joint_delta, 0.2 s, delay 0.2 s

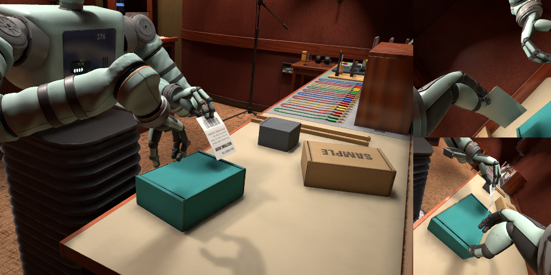R joints 54 55 -33 97 124 -93 -7, 489 -175 978, -7 2 -100, 20 98 0, 39, tips 12 14 104, 18 65 105, 4 65 105. L joints 35 25 -55 129 -17 -87 89, 468 19 1015, 81 -14 -57, -56 10 -82, 0, tips 13 -35 104, 18 -43 105, 3 -44 105. Torso joints 254. Base. Camera 872 -694 1278, -46 81 -36, 86 50 4

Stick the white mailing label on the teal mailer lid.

R500498499499499500499501t500500500i500500500 L528381435382439487530500t501488495i499509496m500504498 T501 B500500500
